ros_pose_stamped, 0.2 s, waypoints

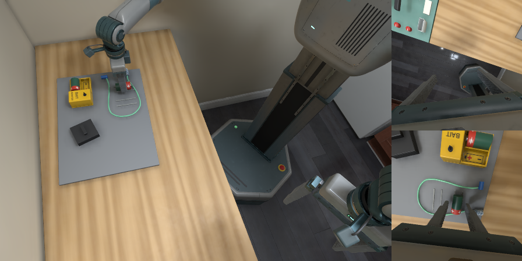R 513 -518 908, 0 0 -100, -50 -87 0, 52. L 521 258 1168, 0 0 -100, 0 -100 0, 128. Base. Camera 820 86 1739, -40 -27 -88, -71 70 11
right_pose: {position: {x: 0.5131, y: -0.5176, z: 0.9083}, orientation: {x: -0.966, y: 0.258, z: 0.001, w: 0.000}}
right_gripper: {position: 0.0520}
left_pose: {position: {x: 0.5206, y: 0.2582, z: 1.1678}, orientation: {x: 1.000, y: 0.000, z: -0.001, w: 0.001}}
left_gripper: {position: 0.1280}
base: {forward: 0.0000, left: 0.0000, turn_left: 0.000}

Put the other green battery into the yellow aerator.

right_pose: {position: {x: 0.5132, y: -0.5183, z: 0.8982}, orientation: {x: -0.966, y: 0.258, z: 0.000, w: 0.002}}
left_pose: {position: {x: 0.5206, y: 0.2581, z: 1.1678}, orientation: {x: 1.000, y: 0.000, z: -0.002, w: 0.001}}
